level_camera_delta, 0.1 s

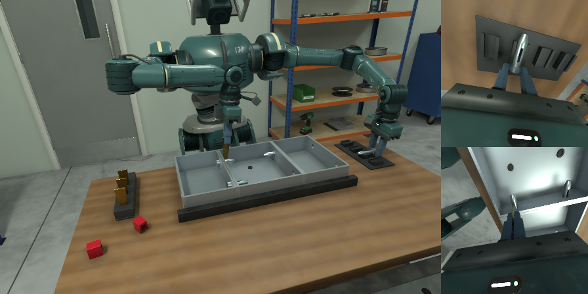R 1 369 804, -10 99 -4, 25 -2 -97, 2. L 524 463 855, -3 99 10, -24 -11 96, 25. Base. Camera 489, -2 44 90, 100 5 0

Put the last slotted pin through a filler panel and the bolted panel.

R500502500500500500498 L500501500500500500489 B500500500
